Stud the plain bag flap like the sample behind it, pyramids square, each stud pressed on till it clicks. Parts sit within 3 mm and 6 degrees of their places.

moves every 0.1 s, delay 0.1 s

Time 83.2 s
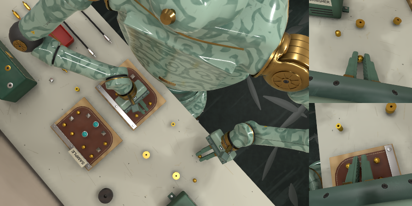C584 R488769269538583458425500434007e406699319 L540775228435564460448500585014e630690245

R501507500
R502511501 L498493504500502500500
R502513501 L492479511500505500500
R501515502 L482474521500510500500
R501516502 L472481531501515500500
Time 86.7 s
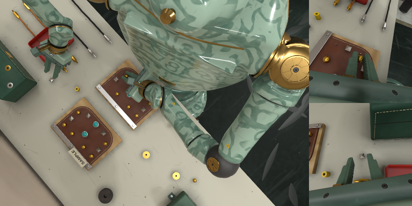C584 R396769305459573445420500560030e396670370 L471768305440564548562500579014e546698230

hold
R502499500
hold
hold
L494505507
R501501499 L489510512
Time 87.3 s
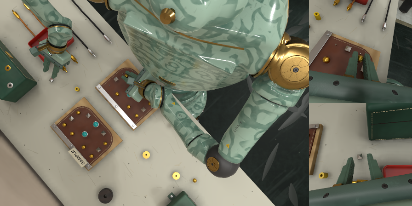C584 R396769305459573445420500560030e396670370 L470768306440564547562500579014e545699231

R498508493499500501500 L491510510
R496515487499499501500 L497507505
R496516488 L500505502
R497514493 L501504501
R499510497 L501504501
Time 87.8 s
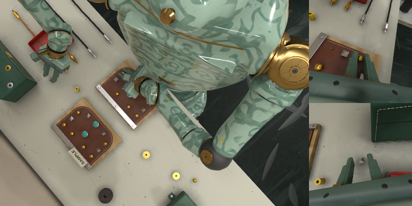C584 R394775300459572444419500559030e396676367 L467772309439564548562500579014e543702235

R500506499 L502505500
L502504500
R501501500
hold
R501500501500500500470
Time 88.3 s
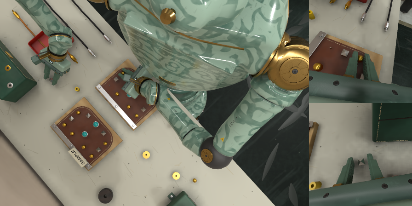C584 R394777299459572444419500559030e397678366 L467773309439563548562500579014e543703236

hold
hold
hold
R501498500
R501493500
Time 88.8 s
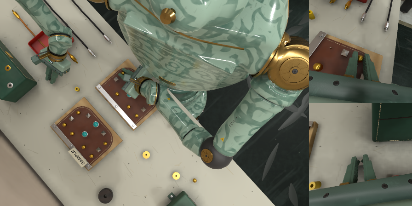C584 R394777300459572444419500559013e397678367 L467773309439564548562500579014e543703236

R501488500
R501490500
hold
hold
hold
L502502500499500499510
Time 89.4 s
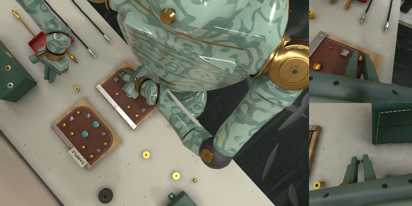C584 R393774299459572444419500559013e396675367 L467773309439564548562500579014e543703236

L502502500499500499507
hold
hold
L501497500
L500490500
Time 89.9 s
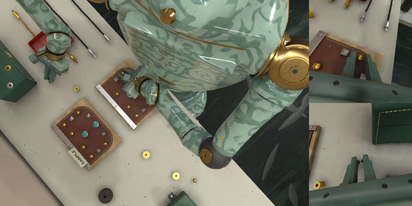C584 R393774299459572444419500559013e396675367 L467773309440564547562500579021e543702236

L500487501
L501491501
L501496501e501500500
Le501502501
hold
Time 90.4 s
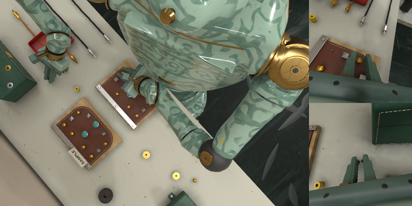C584 R393773299459572444419500559013e396675367 L467769309440565547562500579021e542700234

hold
L501500500500500501486
hold
hold
hold
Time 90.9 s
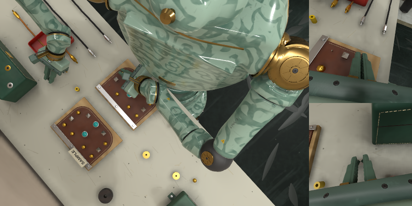C584 R393773299459572444419500559013e396675367 L467769309439564547562500579003e543701234

L501502501
L502506501
R506492500500498500500 L502510501
R514480499500495500500 L502512500
R524477497499490500500 L502514499
R534483495499485500500 L502516500
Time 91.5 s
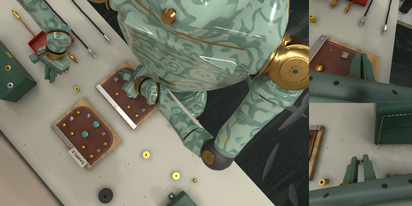C584 R397768299462572442417500555013e396671369 L467770309438563548562500579003e544702235

R541491494500482500500 L502513500
R545497494500481500500 L502508500
R545499494499481500500 L502502500
R545499494499481499500 L501495500
R546499495500481499500 L505486495499499498500
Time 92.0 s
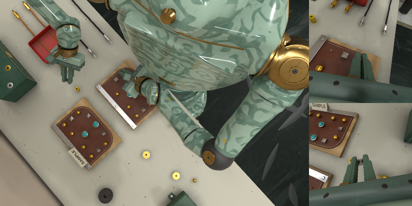C584 R419765296482571432403500525013e396673369 L467770309439563547561500579003e543701234

R547500495500481500500e500510493 L512478487500497499500
R546500495500481500500 L520481475500492500500
R546499495500481500500 L527490464500488500500
R546499496500481500500 L532497458500485500505
R546500496500481499500 L534500456500484500500
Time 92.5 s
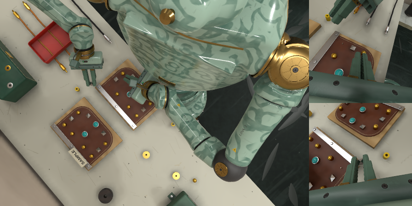C584 R443765293506572431400500491013e397680365 L475762297434564539551500586003e560699225

R546500496500481499500 L533501456500484501505
R545500496500481500500 L533501456500485501500
R545500497500481500500 L534501456500484500504
R546499497500481500500 L534501455500484500500e554496507
R545500498500481500500 L535501456500484500505
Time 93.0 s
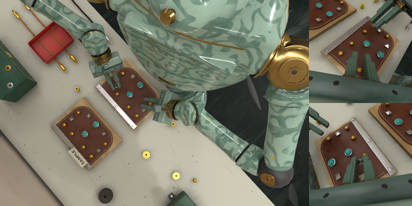C584 R466765291530572437409500458013e398689357 L492762274426565519524499597015e591698225

R545501498500481500500 L535501456499485500500
R541505498500484500500e505516468 L534500456499485500505
R535508498500488500500 L534500456500484501500
R525508499500493500500 L534501456500484501504
R513505500501497500500 L535501456500484500500
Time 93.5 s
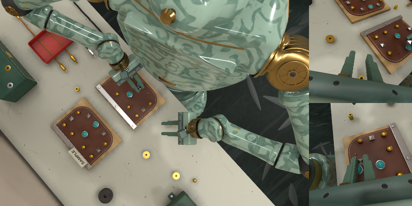C584 R485767289545571446424500435013e401697344 L508762252424565499499500600025e611693230

L535500456499484500500
R500500500500500500500 L535500456499484500500
L535501456500485500500
L535501456500485501500
L535504457500484501500
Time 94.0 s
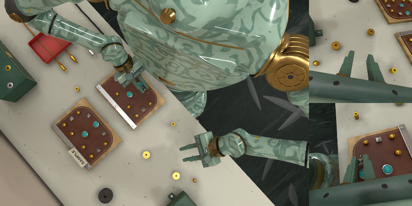C584 R488768289547572448426500433013e402698342 L525762228427565477471500596029e626685237

L534509459499484500500
L529514466499488500500
L522517475500492500500
L514515485500496500500
L507508493
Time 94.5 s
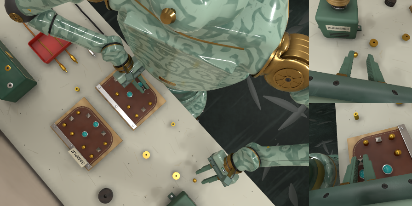C584 R488768289547572448426500433013e402698342 L541768208435565461449500586029e631685242

hold
hold
hold
R508505493 L501501501
R514510487 L499502500
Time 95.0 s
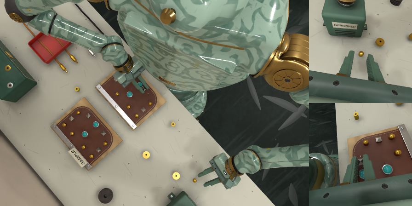C584 R489769288547572448426500433013e403699340 L542769207435565460448500586029e630685242

R512510490 L491510498
R506507497 L484518495500499501500
R502505500 L486519495
R501504501 L492516497
R502504501 L497511498
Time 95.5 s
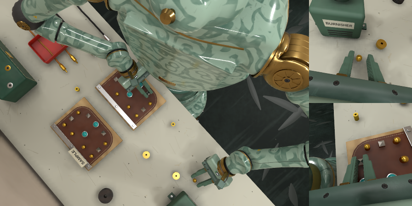C584 R492772285547572448426500433013e406703337 L536777205435564460448500585029e624693241

R502504500 L499507500
R501502500 L501503500
hold
hold
L502501500500500500471
hold
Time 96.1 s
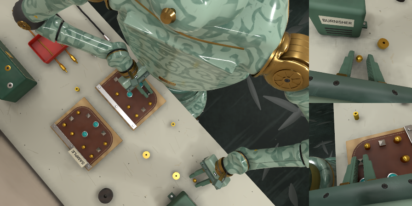C584 R492773285547571448426500433013e406703337 L535778205435564460448500585029e623694241

hold
hold
L501500500
L501494500
L501488501
L501491501
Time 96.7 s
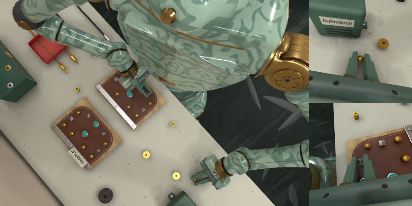C584 R492773285547571448426500433013e406703337 L535777205435564460448500585014e624692240

hold
hold
R501507500
R501510500 L502500500
R501507500
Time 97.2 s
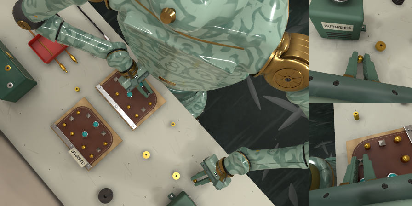C584 R492773285547571447426500433013e406703338 L535775205435564460448500585014e624692240

R501503500501500501510
R501501500501500501508
hold
hold
R502498501
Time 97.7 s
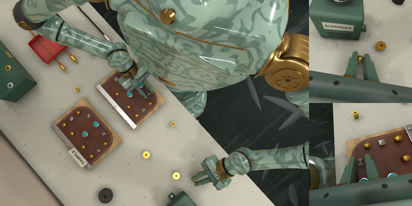C584 R492773285547572448426500433021e406703337 L535775205435564460448500585014e625691240

R502493500
R502488499
R502489499
R502494499
R501498500
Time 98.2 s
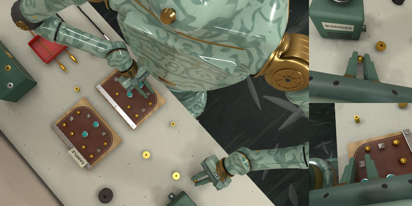C584 R492769285547572448426500433021e405702337 L535775205435564460448500585014e625691240

hold
hold
R502500500500500500487
hold
hold
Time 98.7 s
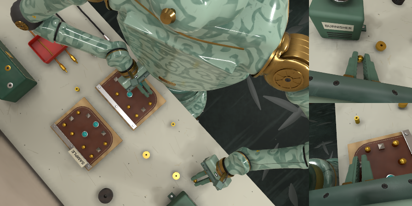C584 R493769285547572448426500433007e405702337 L535775205435564460448500585014e625691240

hold
R501501501
R501505501
R501509501
R502512500
R501514500
R500515501
